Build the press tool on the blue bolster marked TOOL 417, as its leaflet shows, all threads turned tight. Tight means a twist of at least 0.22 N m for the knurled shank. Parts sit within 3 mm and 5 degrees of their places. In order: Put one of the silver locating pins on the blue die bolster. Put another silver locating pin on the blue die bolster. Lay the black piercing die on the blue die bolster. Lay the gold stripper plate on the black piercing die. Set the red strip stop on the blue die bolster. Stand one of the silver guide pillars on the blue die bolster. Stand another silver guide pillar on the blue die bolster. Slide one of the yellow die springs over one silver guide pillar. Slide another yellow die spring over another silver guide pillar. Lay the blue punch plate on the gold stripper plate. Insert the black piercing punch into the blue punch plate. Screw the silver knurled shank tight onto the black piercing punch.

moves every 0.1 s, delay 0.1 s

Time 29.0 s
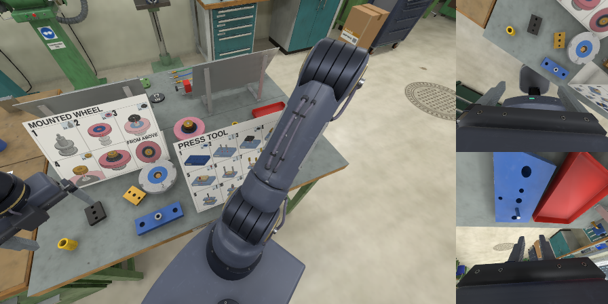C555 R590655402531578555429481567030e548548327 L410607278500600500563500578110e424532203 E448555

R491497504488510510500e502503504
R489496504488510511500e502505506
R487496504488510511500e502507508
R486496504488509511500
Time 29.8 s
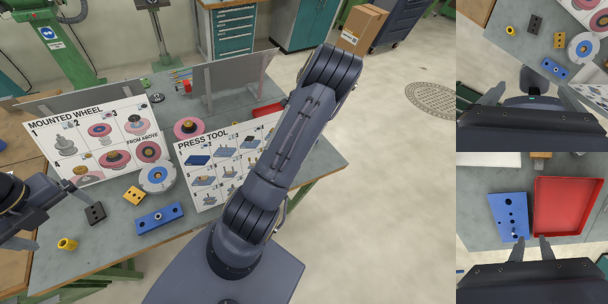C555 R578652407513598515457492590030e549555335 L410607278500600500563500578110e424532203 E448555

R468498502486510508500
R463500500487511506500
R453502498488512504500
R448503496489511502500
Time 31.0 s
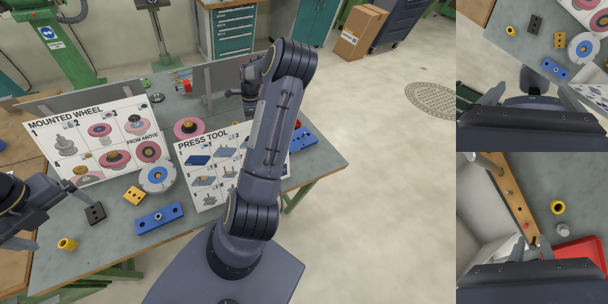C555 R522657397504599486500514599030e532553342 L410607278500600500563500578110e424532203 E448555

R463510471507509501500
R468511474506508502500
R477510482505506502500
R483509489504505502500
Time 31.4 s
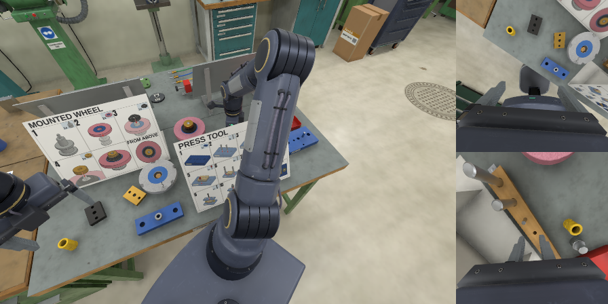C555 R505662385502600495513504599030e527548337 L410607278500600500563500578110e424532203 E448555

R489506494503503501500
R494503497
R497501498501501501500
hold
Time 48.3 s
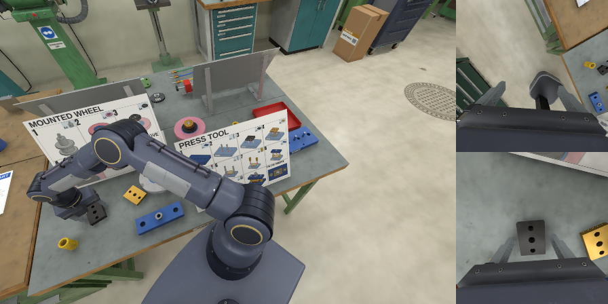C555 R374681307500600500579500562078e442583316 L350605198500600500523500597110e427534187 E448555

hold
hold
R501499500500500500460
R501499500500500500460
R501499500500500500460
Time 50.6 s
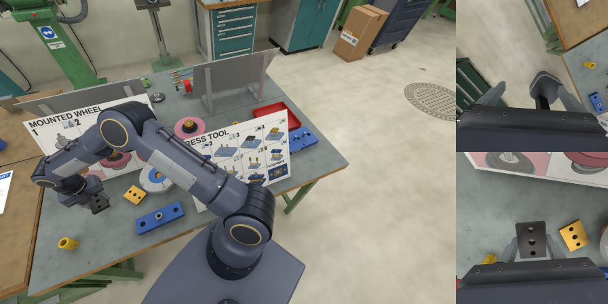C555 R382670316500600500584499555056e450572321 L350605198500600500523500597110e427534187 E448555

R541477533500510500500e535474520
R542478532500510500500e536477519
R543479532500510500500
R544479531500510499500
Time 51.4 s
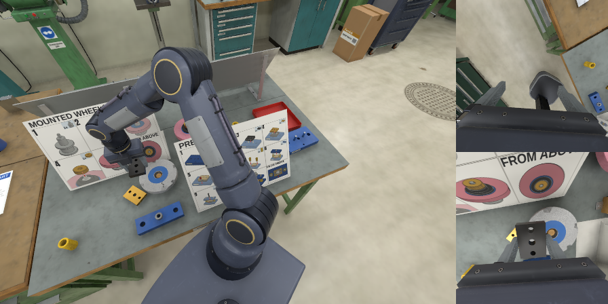C555 R417653343500600500596500528056e482551332 L350605198500600500523500597110e427534187 E448555

R546482528500509500500
R545482527500509500500
R545483526500509499500
R547483526500510499500
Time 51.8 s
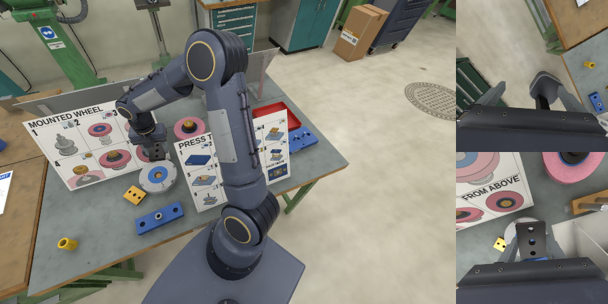C555 R436646355500600500599500514056e498544332 L350605198500600500523500597110e426534187 E448555

R547483525500510500500
R548483525500510500500
R548485524500509500500
R549485525500510499500
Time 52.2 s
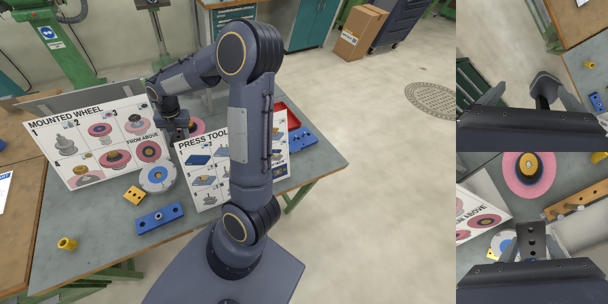C555 R456640366500600500600500500056e511540328 L350605198500600500523500597110e426534187 E448555

R548486523500510499500
R548486522501510500500
R550487522501510500500
R550487522500510500500
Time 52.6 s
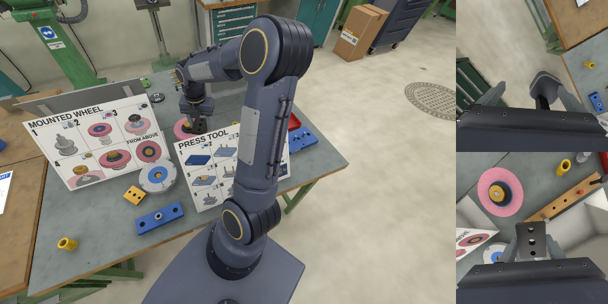C555 R477634376500600500599500485056e520537323 L349605198500600500523500597110e426534187 E448555

R550488521500510500500
R551489520500510500500
R551491519500511500500
R551492519501511499500
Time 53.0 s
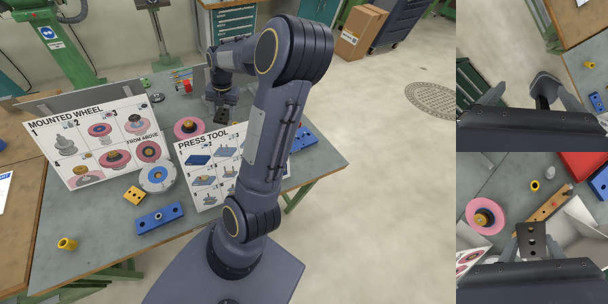C555 R499630386500600500595500470056e525537320 L349605198500600500523500597110e426534187 E448555

R552493517501511499500
R553494517500511500500
R553496516500511500500
R553498514500512500500
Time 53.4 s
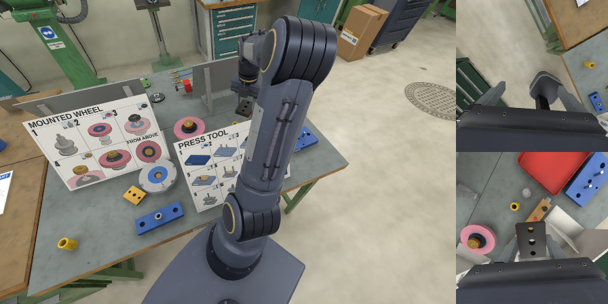C555 R524628395500600500588500453056e527539323 L349605198500600500523500597110e426534187 E448555

R553500513500512500500e508509514
R555502512500513499500 L501500499
R554506510501513499500
R552510507501513500500
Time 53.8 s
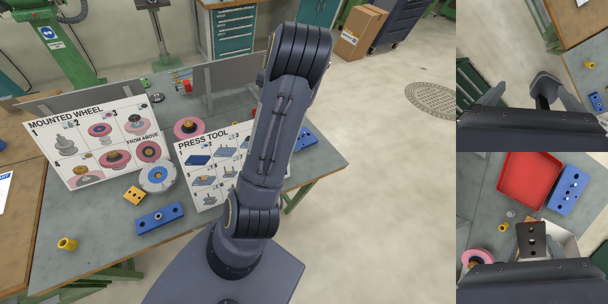C555 R544629400500600499579499439056e530542328 L349605198500600500523500597110e426534187 E448555

R552514504500514500500
R550518502500514499500
R547525498500513499500
R542530495501513500500
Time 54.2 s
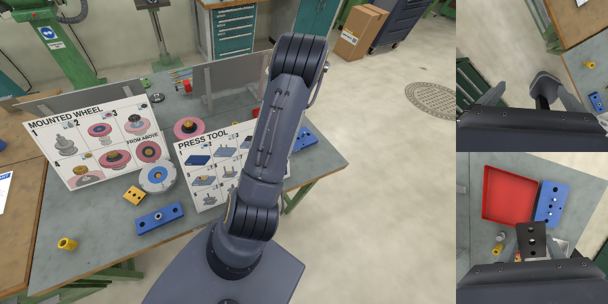C555 R569637402500600499563499423056e536551338 L349605198500600500523500597110e426534187 E448555

R538536491501513500500
R530539488500511500500
R521539487500509499500
R513535489500507499500
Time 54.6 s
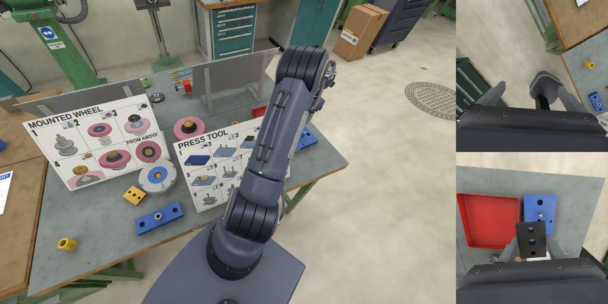C555 R583652399500600499550500413056e541558343 L349605198500600500523500597110e426534187 E448555

R507527491500504500500
R504519494500502500500
R501510497
R500505498
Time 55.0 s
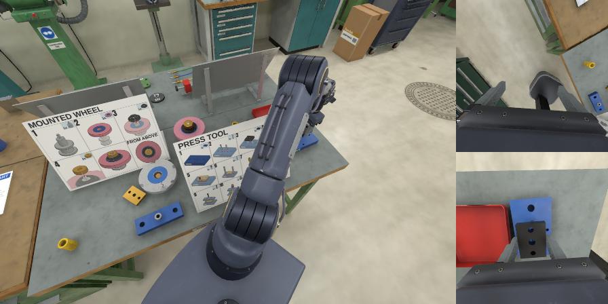C555 R587666396500600499543499410056e544564347 L349605198500600500523500597110e426534187 E448555

R500500499
hold
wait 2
R500498498
R499497497
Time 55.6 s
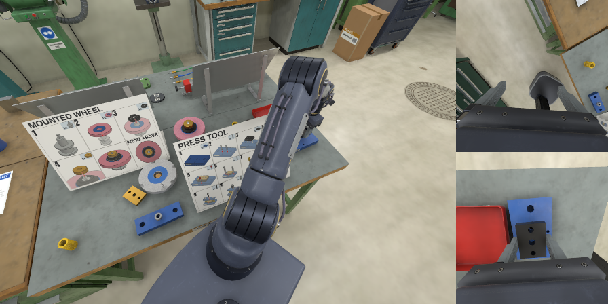C555 R587667396501600499543499410056e544565347 L349605198500600500523500597110e426534187 E448555

hold
R499497498
hold
hold
hold
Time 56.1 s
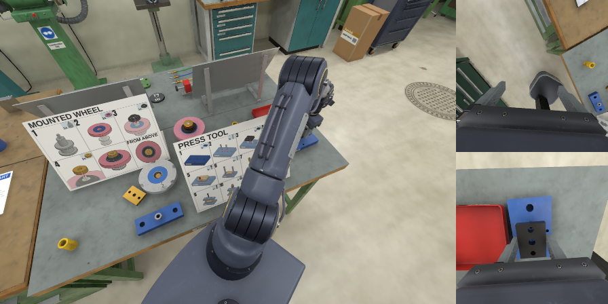C555 R587667395501600499543499410056e544564347 L349605198500600500523500597110e426534187 E448555

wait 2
R500498499
R499500498
R499501498
R499502499
R500503499
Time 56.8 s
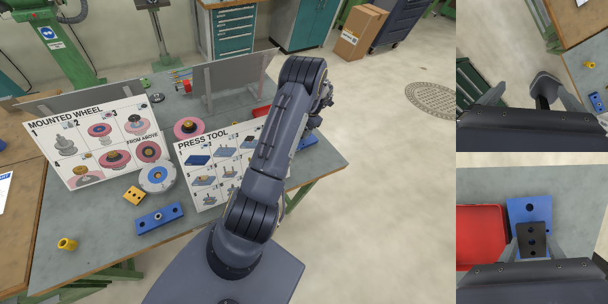C555 R586669395500600499543499410056e544565347 L349605198500600500523500597110e426534187 E448555

R500503499
R500503498
R500503499
R500503499
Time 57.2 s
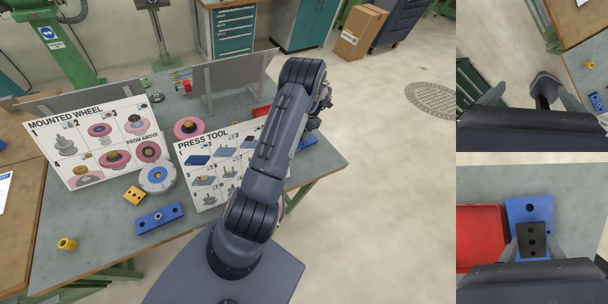C555 R586671395501600499543499410056e544566348 L349605198500600500523500597110e426534187 E448555

R500502499
R500502498
R500503498
R500503499
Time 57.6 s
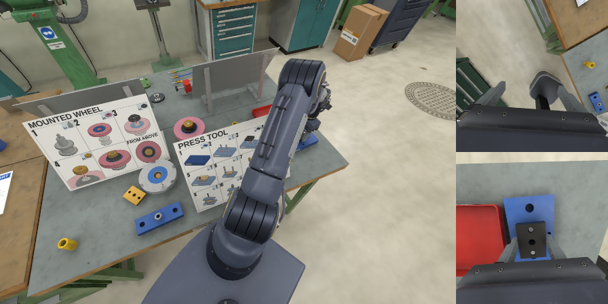C555 R586673395501600499543499410056e545567349 L349605198500600500523500597110e426534187 E448555

R500503499
R500503499
R500503499
R500502499
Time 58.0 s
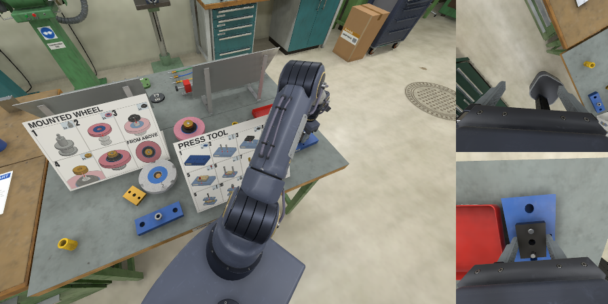C555 R586676395501600499543499410056e545568349 L349605198500600500523500597110e426534187 E448555

R500502499
R500501499
hold
hold
R500498499
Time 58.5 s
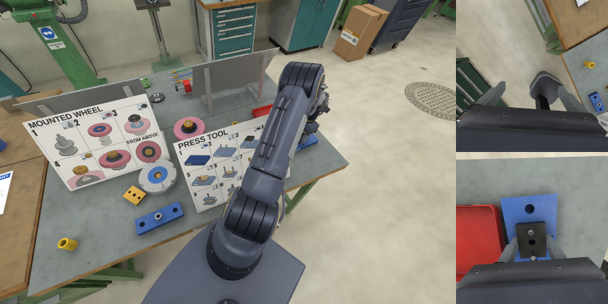C555 R586677395500600499543499410056e545569350 L349605198500600500523500597110e426534187 E448555

hold
hold
hold
R500499499500500500512
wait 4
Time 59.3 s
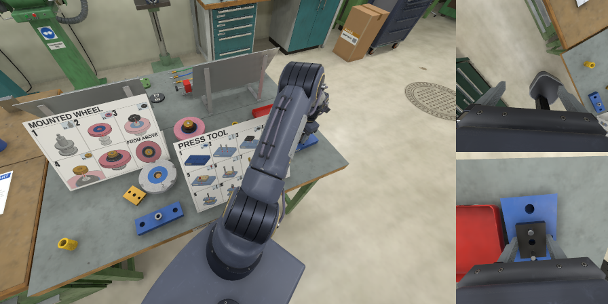C555 R586677395500600499543499410064e545569350 L349605198500600500523500597110e426534187 E448555

hold
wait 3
R500496499
R500492499
R500488499
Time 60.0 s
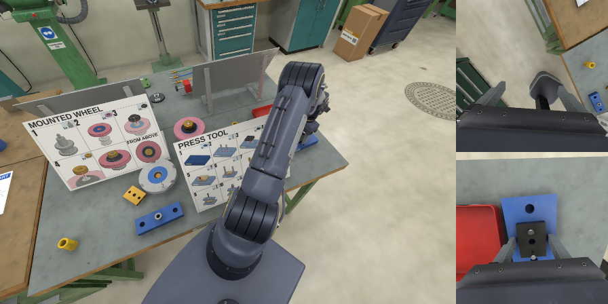C555 R586676395500600499543499410068e545569350 L349605198500600500523500597110e426534187 E448555

R500485499
R500482499
R500478499500500500528
R499471499
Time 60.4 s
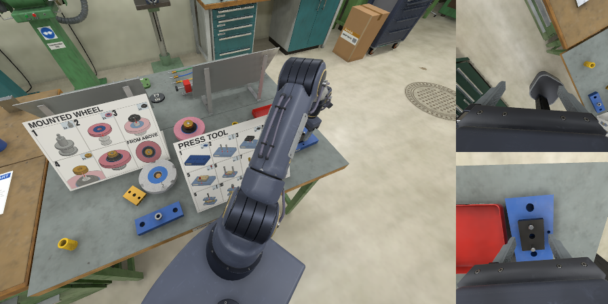C555 R586669395500600499543499410068e544566348 L349605198500600500523500597110e426534187 E448555

R496464500
R489458503500499500500
R481454505
R472455507500498500500
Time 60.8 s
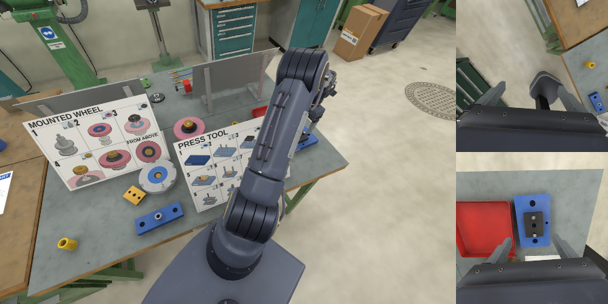C555 R583653397501600499544499410093e541558343 L349605198500600500523500597110e426534187 E448555

R464461507500498500500
R458471507500498500500
R453477507500497500500
R449483505500496501500
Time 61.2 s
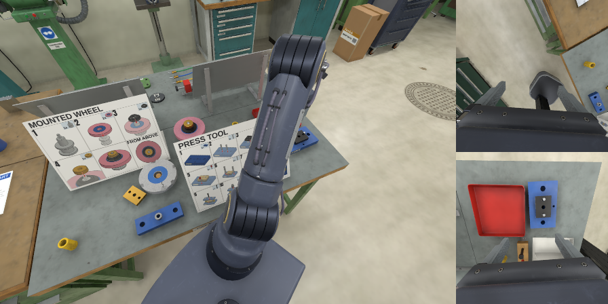C555 R564637401501600500547499412096e532548336 L349605198500600500523500597110e426534187 E448555

R448488503500496501500
R448493500500496500500
R446496498500496500500
R447499496500496500500
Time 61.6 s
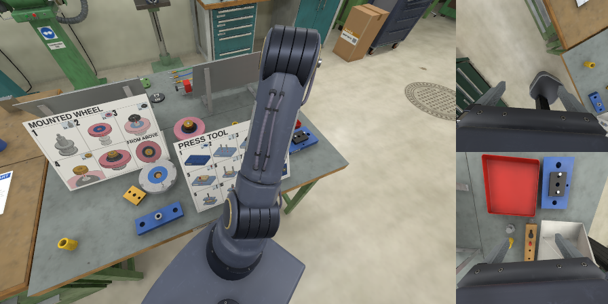C555 R541634401501600500553499415096e527543331 L349605198500600500523500597110e426534187 E448555

R447501494500496501500
R447503491500496501500
R448505489500495500500
R449506487500495500500
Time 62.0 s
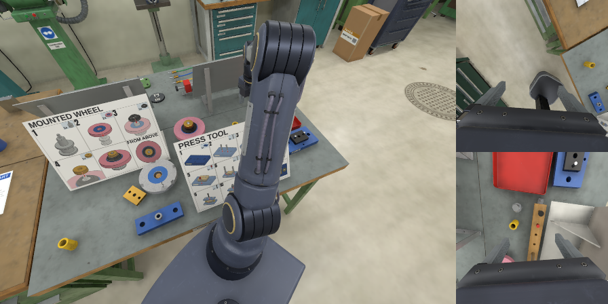C555 R521635399501600500557499418096e523541329 L349605198500600500523500597110e426534187 E448555

R449507485500495501500
R450508482500495501500
R450508481500495500500
R451508479500496500500
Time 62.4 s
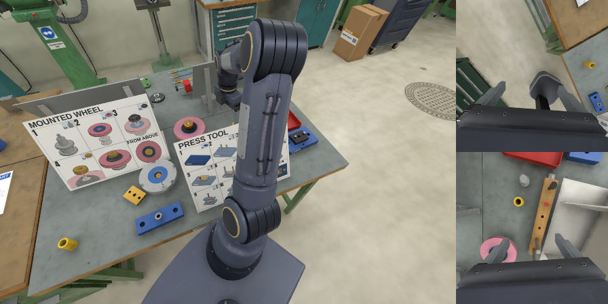C555 R499638393501600500563500422096e519540328 L350605198500600500523500597110e426534187 E448555

R451508478500496501500
R453508476500495501500
R453508474500495500500
R454507472500495500500
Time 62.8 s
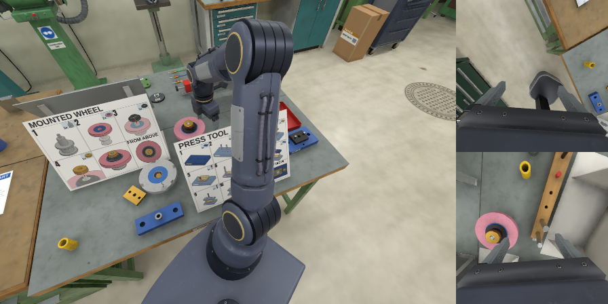C555 R478642383500600500568500427096e513540328 L350605198500600500523500597110e426534187 E448555

R455506471500495500500e485502502
R457505471500495501500
R457506469500495501500
R458505468500495500500
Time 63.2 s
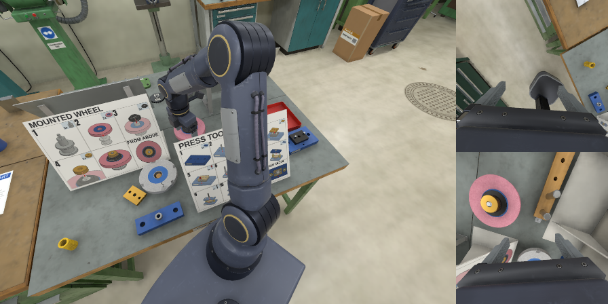C555 R455645369500600500574500433096e504541328 L350605198500600500523500597110e426534187 E448555

R458503467500495500500
R458502465500495501500
R460502465500495501500
R461502463499494501500
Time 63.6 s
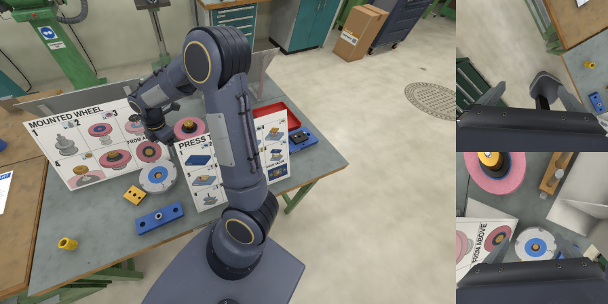C555 R439647357500600500578500438096e497542327 L350605198500600500523500597110e427534187 E448555

R462502464499495500500
R462504463500495500500
R461506462500495501500
R464511463500495501500
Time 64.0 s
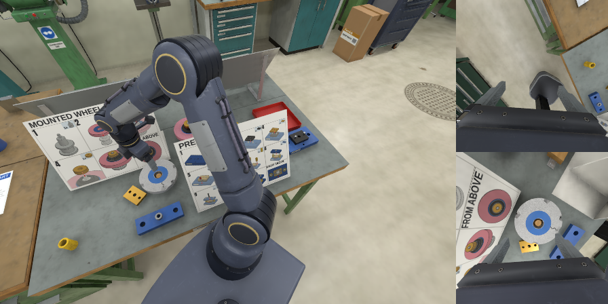C555 R422649341501600500583500444096e485544324 L350605198500600500523500597110e427534187 E448555

R468518466500495500500
R473530472500496500500e467519496
R480539479500497501500
R489541488
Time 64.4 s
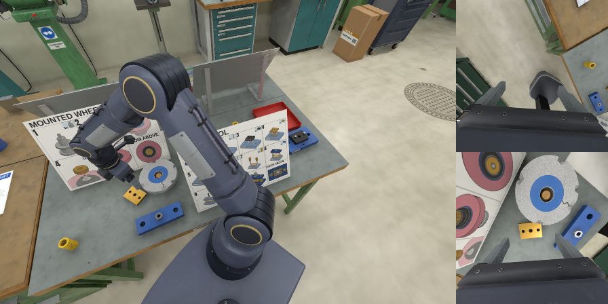C555 R408659327501600500586499450096e471550320 L350606198500600500523500597110e427534187 E448555

R495538494500499501500
R499530498
R500520500
R501512500
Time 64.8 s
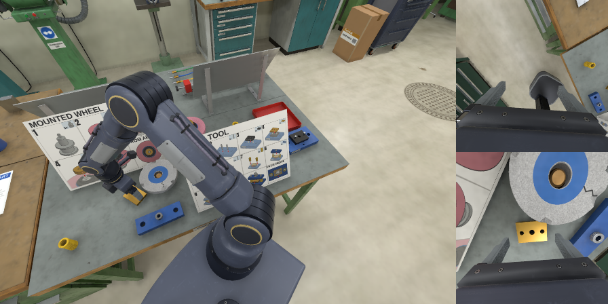C555 R406675325500600500587500451096e460559320 L350605198500600500523500597110e427534187 E448555

R501506500
R502503500
hold
hold
